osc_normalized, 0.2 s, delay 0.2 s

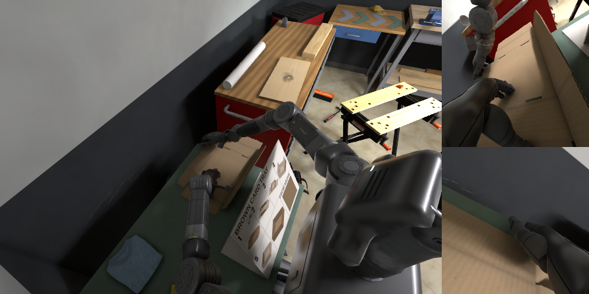R 586 -468 769, 19 12 -98, 97 -15 17, 0, tips 64 96 80, 23 80 105, 4 84 111, -13 79 106, -33 72 92. L 440 -241 815, 1 -4 -100, -23 97 -4, 96, tips 15 13 122, 21 -105 124, 6 -106 125, -12 -106 122, -28 -105 102. Base. Camera 167 184 1689, 31 -57 -76, -89 -45 -2

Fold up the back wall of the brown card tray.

[-0.019, -0.002, -0.002, 0.011, -0.018, 0.001, 1.00, 0.000, 0.000, 0.000, 0.000, 0.000, 0.000, 0.000, 0.000, 0.000, 0.000, 0.000, 0.000, -0.001, -0.011, 0.001, -0.002, -0.001, 0.001, 0.000, 0.000, 0.000, -0.82, -0.006, 0.000, 0.003, 0.000, 0.000, 0.000, -0.008, 0.000, -0.001, 0.000, 0.000, 0.000, 0.000, 0.000, 0.000, 0.000, 0.000, 0.000]
